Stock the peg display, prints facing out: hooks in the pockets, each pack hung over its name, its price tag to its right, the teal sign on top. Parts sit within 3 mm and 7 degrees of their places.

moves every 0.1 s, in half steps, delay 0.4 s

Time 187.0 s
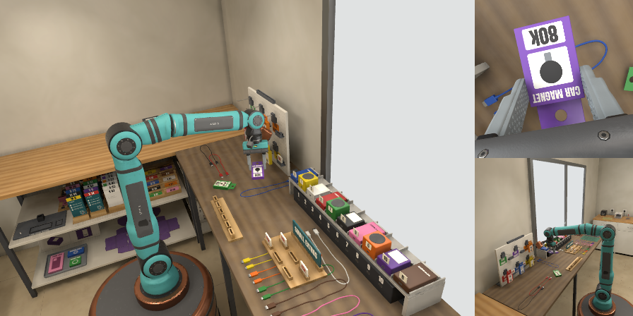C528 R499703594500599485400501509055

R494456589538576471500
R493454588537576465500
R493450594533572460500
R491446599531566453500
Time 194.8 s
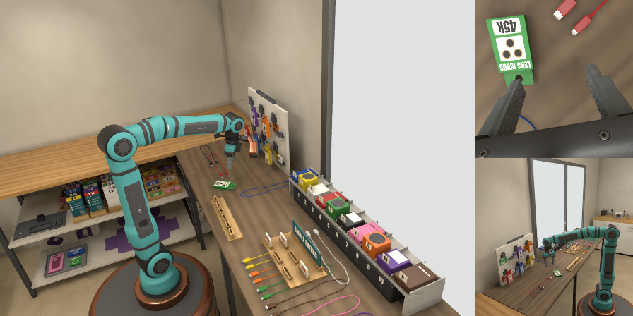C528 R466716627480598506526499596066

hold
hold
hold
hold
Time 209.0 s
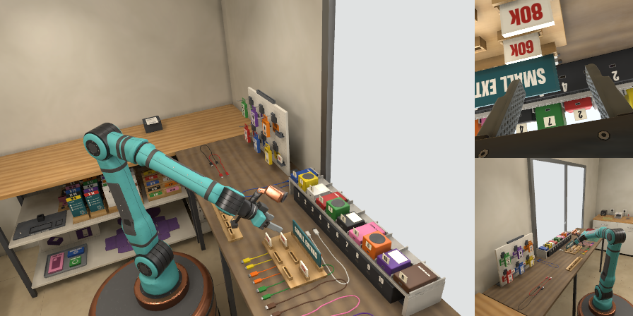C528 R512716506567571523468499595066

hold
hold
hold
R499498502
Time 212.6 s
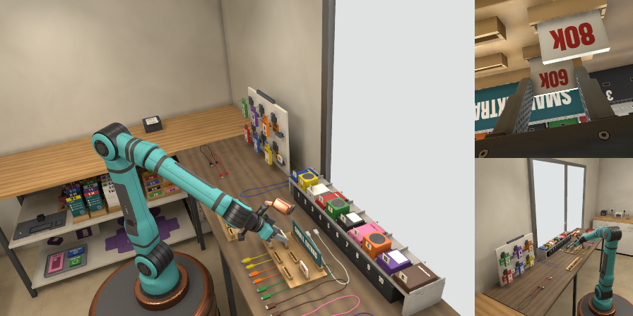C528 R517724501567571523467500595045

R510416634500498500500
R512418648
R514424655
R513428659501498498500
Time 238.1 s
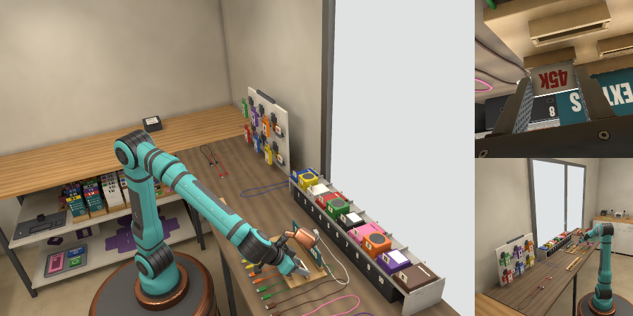C528 R530728464567571522468500595045

R497498500
hold
hold
hold
R497484500
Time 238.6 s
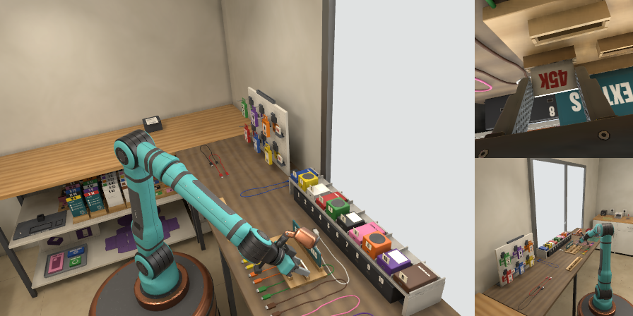C528 R530728464567571522468500595045

R499470502
R499450504
R503436512
R509420535
R513410558
R515398588
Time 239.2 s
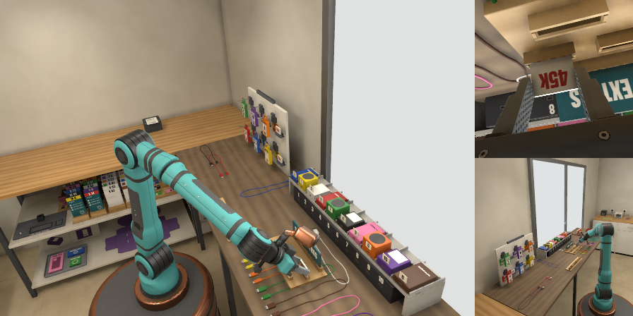C528 R530726464567571522468500595045

R514390609501498498500
R509386626
R503388634
R496392639
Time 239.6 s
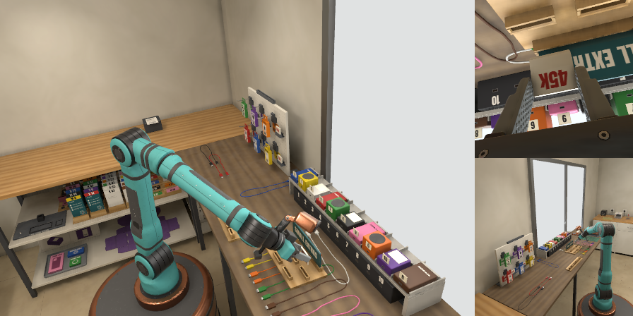C528 R532714469567571522468500595045

R491398642
R486402646
R480406647500498500500
R476408648
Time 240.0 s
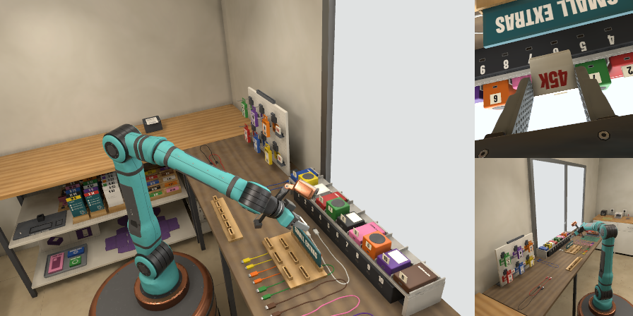C528 R534696488567571522468500595045

R473412649
R469416651501498498500
R466418651
R462420653
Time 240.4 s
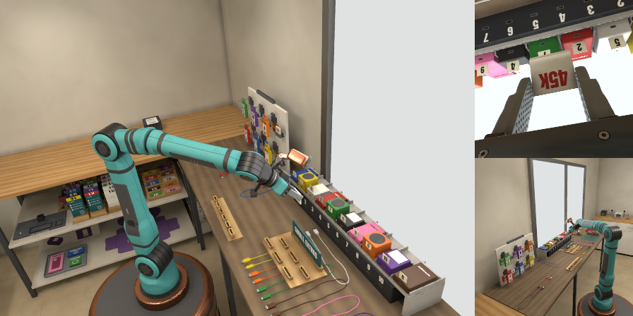C528 R532681512567571522468500595045

R460424653
R458428655
R456432655
R454434654
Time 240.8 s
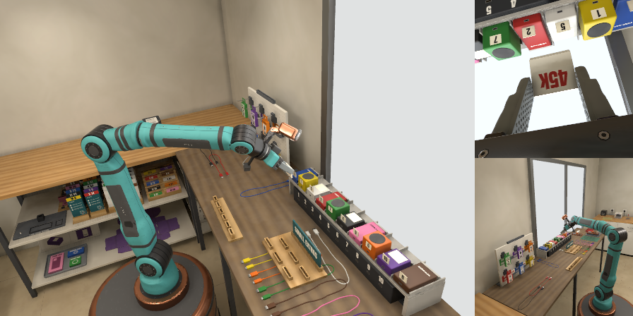C528 R528668535567571523467501594045

R452438657503496500500
R450442656
R449446658
R448450659
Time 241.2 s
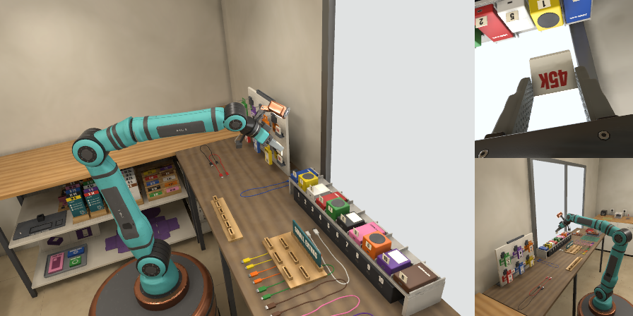C528 R522657560567571523467501595045

R446452661
R446458661500498500500
R446462661
R445468662
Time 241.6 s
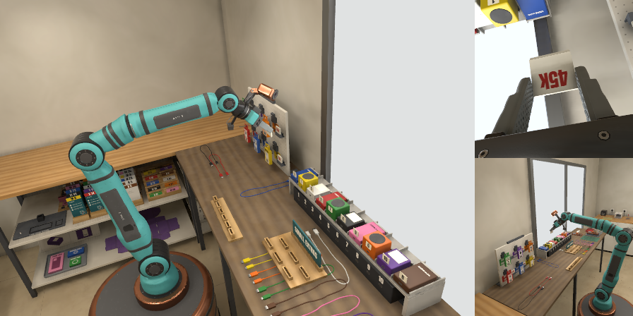C528 R514648585567570524466500594045

R444472664502498501500
R444478664
R445484665
R447490666
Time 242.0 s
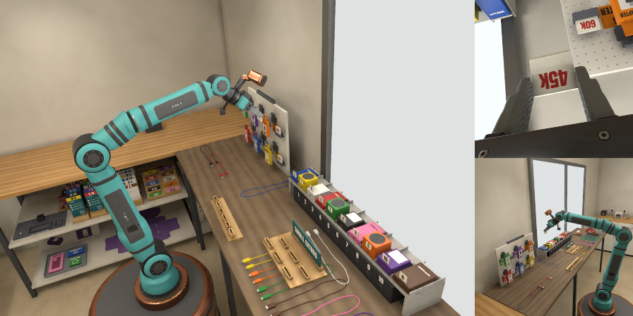C528 R506641610567570524466501594045

R449498668
R451508667
R457516667
R464530664
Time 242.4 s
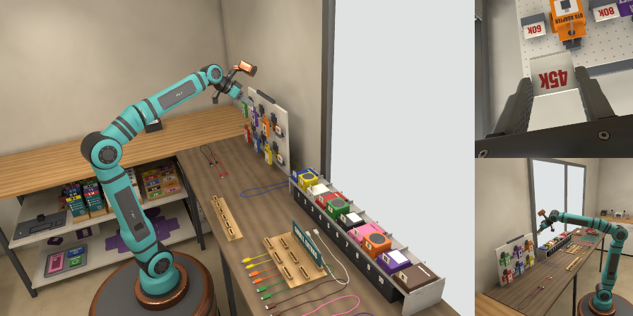C528 R497638636567571524466500594045

R472542663
R486558659
R500574650
R524590632
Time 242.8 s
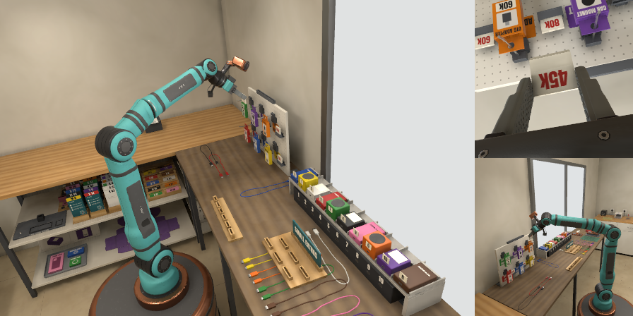C528 R490639663567571524466500594045

R543602614
R559602587
R563590562
R555566537
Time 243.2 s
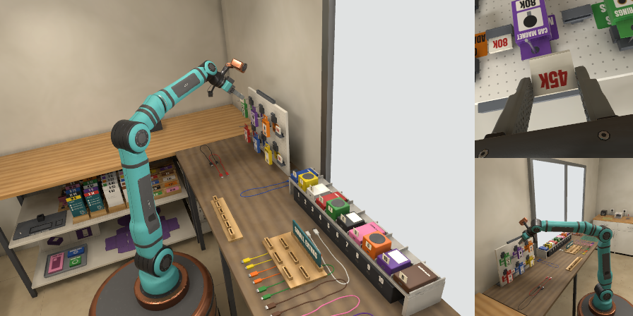C528 R488649689566571524466500594045

R542544520
R524522508
hold
hold
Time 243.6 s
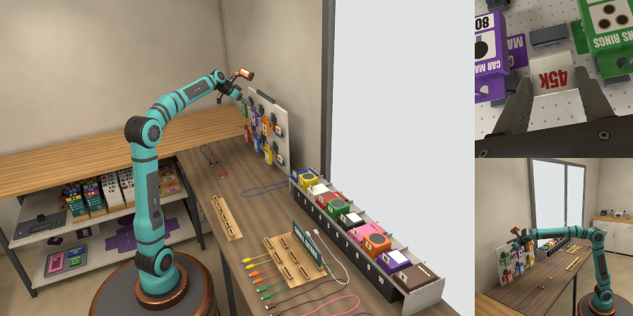C528 R497665703566571524465500594045

hold
hold
hold
R501496496
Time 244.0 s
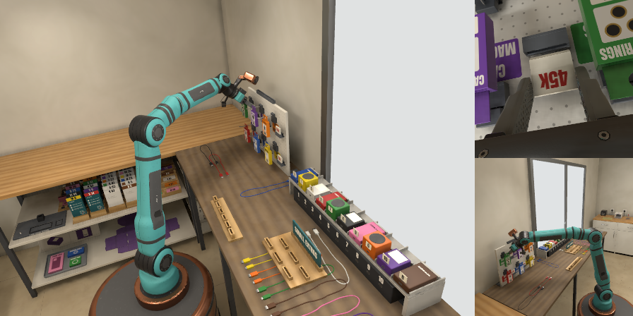C528 R502669705566571525465500594045

R499496494
hold
R499498494
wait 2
R504502498499500502500
R508508499499500504500
R508516499
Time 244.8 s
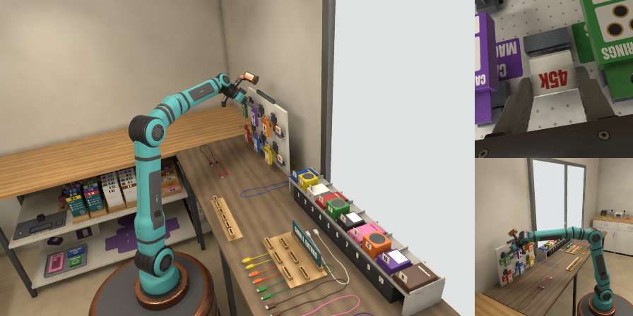C528 R502669705566571525465500594045

R506524499
R502526497
R500524497
R500518497
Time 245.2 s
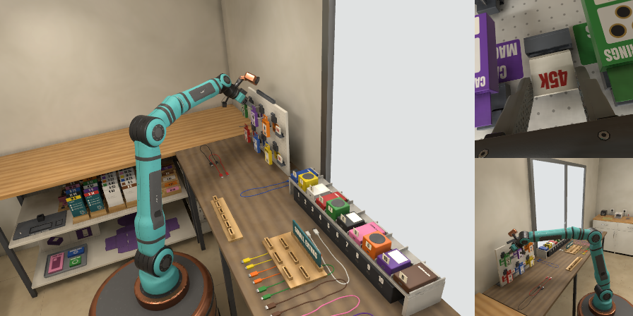C528 R503671705565572524465500594045

hold
hold
hold
hold
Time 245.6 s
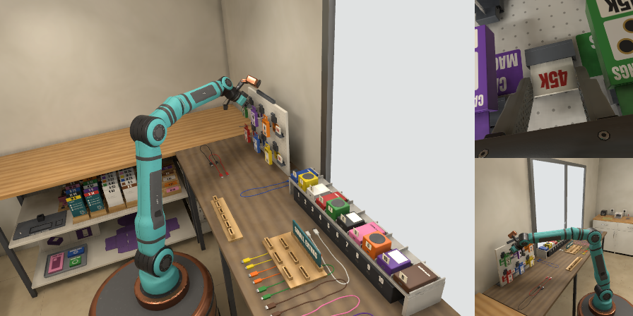C528 R503675705565572524465500594045

R498496496500500500510
R498496496500500500506
hold
hold
hold
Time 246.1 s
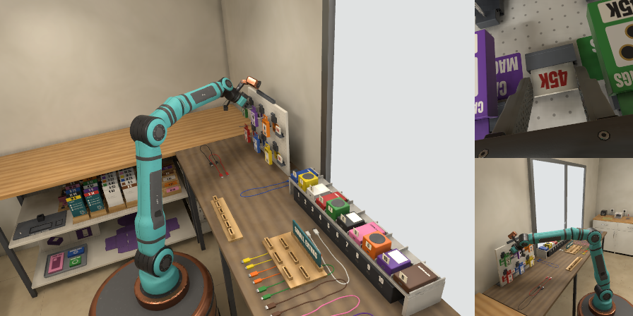C528 R503676705565572524465500594045

hold
R492488497
R482478494500498500500
R465460486
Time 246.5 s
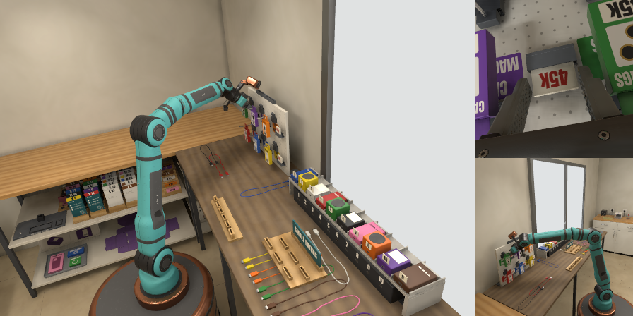C528 R503676705565572524465500594051

R451442475
R441420459500498500500
R434404444500494500500
R437394421499488502500
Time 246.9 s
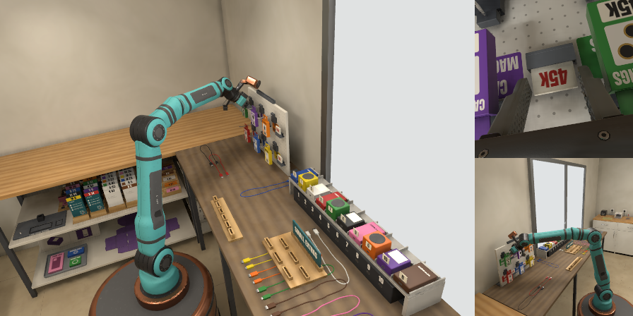C528 R503675705565572524465500594051

R443390400500482503500
R457394379498476506500
R469404367497468508500
R485420357497462508500
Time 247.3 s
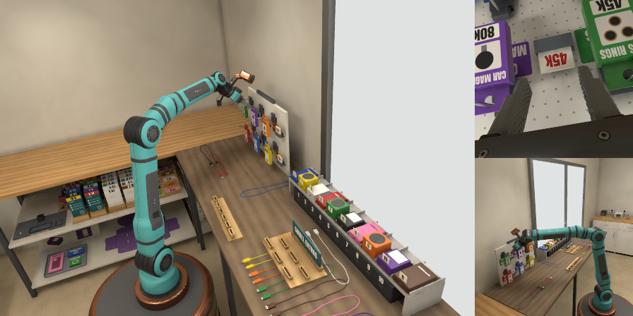C528 R494665700565572525464500593051

R496436348494458508500
R508454342494456508500
R517468338494456508500
R527486338494456508500
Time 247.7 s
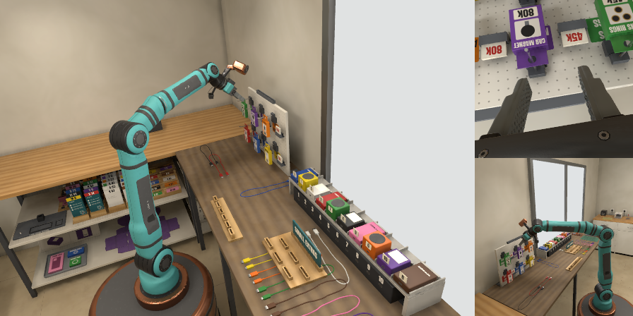C528 R487648683559574532453500588051

R533500336492456507500
R539514338492456504500
R542524341492456504500
R546534343492456504500
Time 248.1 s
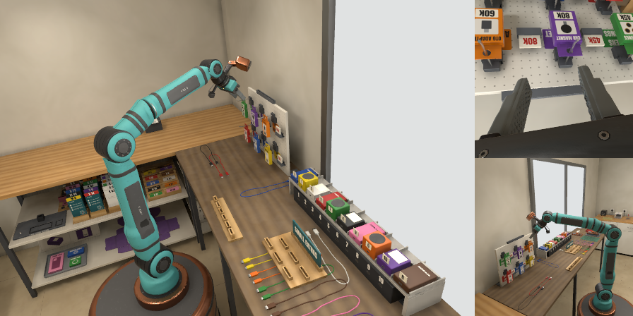C528 R487640659547578542433500575051

R549542346491456505500
R550550347489454504500
R551556350489454504500
R551562352489454501500
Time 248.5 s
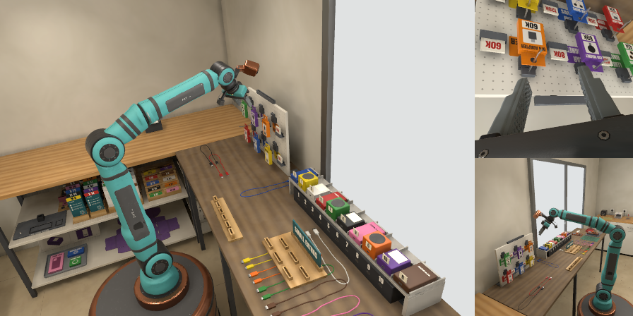C528 R493641633533581549417500556051

R551566352489456501500
R553572354490456503500
R551574355492456501500
R551578355494456501500
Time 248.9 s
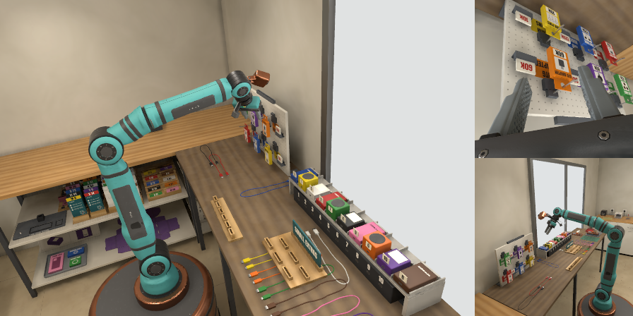C528 R501648609518584552406500534051

R550578357494456501500
R549580358497456500500
R551580360497458500500
R549582358497462500500
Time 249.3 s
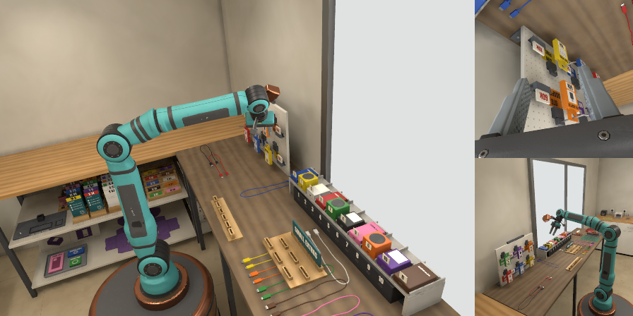C528 R509659585505586551401500510051

R549582358496466502500
R546582359496474502500
R546582359496480502500
R545582357497488500500
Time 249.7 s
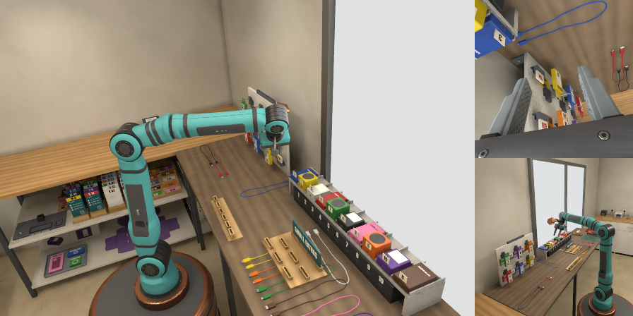C528 R517672563494586550401501486051

R543580356
R541580355
R540578354
R535574353
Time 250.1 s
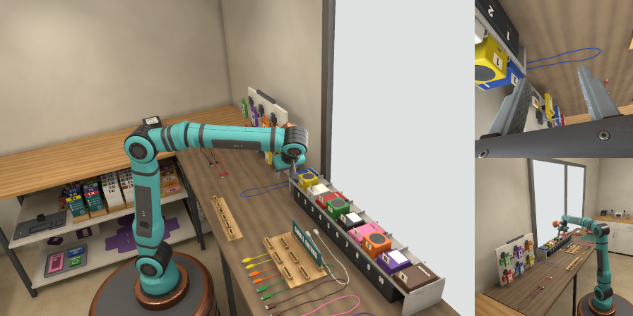C528 R525685540485586548405501470051

R531572355
R524562364
R518552382
R511538410
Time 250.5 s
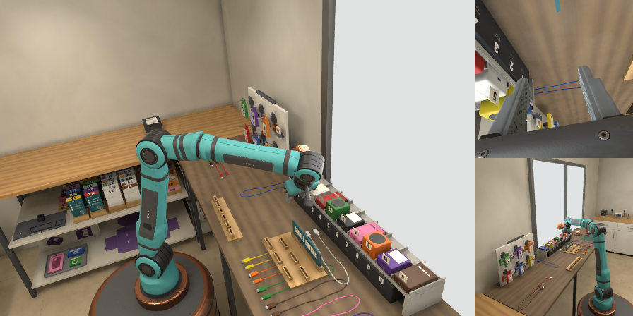C528 R532697517484586548405501468051

R505524438
R500512467
hold
hold
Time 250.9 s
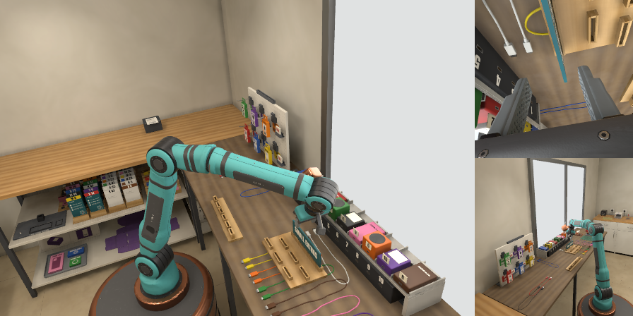C528 R537708495484586548405500468051

R499498502
hold
hold
hold
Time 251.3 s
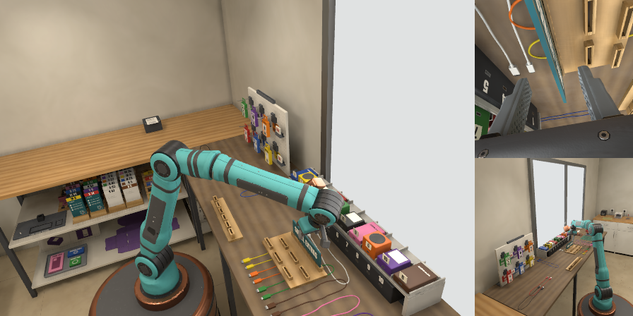C528 R538711487484587547405500468051

hold
R496496505
hold
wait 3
R496508505500500500475
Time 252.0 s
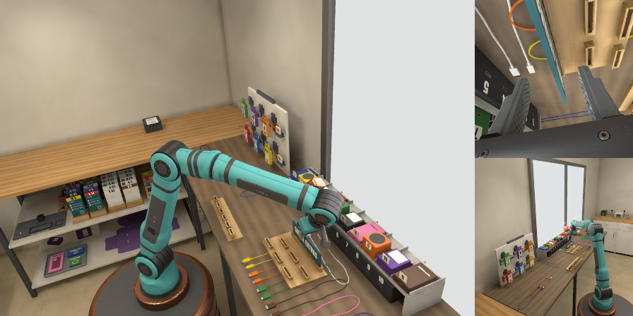C528 R538712487484587547405500468051

R495518506
R493536512
R492548514
R492548514
R494540511
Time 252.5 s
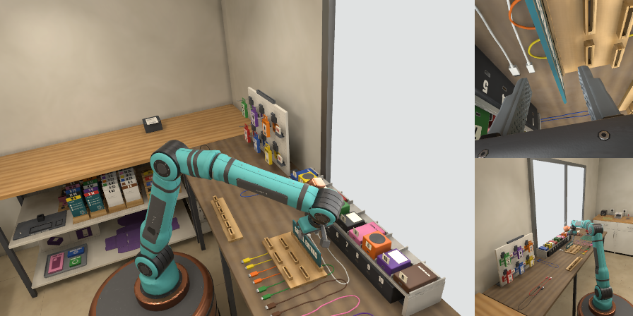C528 R538712487484587547405500468046

R495522506500500500500
R496510505
hold
hold
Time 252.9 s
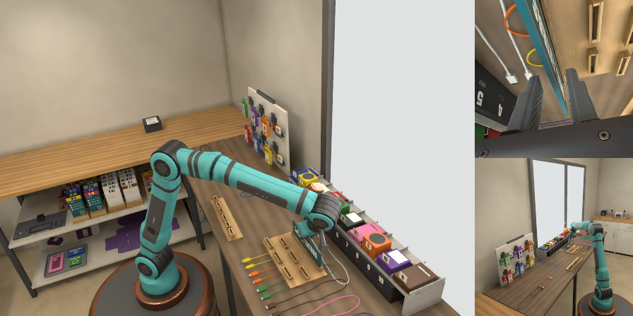C528 R537719489484587547405500467026

hold
R497496500500500500474
hold
hold
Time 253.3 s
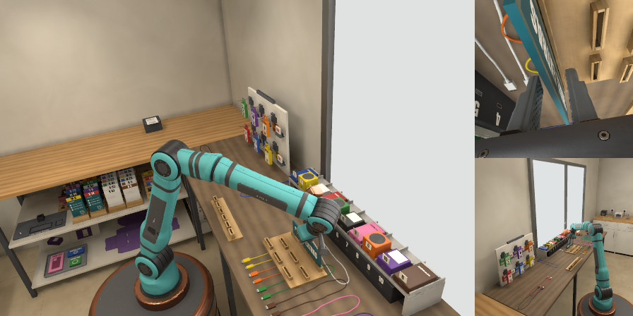C528 R536722490483587547405500467026

hold
hold
hold
R499486502
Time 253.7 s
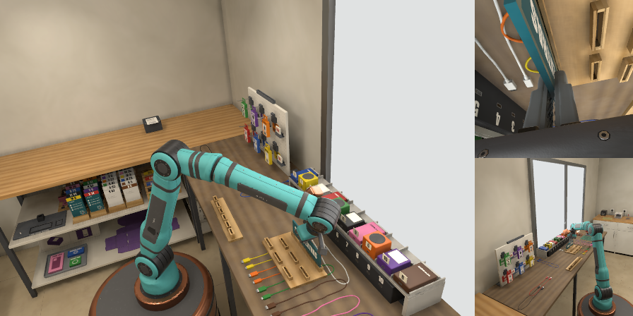C528 R536722490483587547405500467004

R499474502
R500458503
R502448507
R511442519
R522434537
R531420562
